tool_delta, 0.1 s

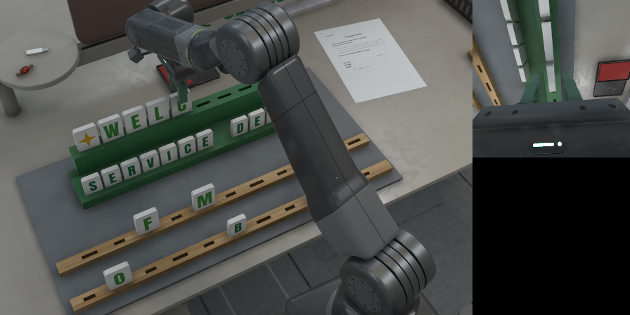R -134 1055 1031, 0 100 0, -46 0 89, 36. Base. Camera 1223, 0 78 62, 100 0 0

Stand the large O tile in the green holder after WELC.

R516482462500500500500 B500500500
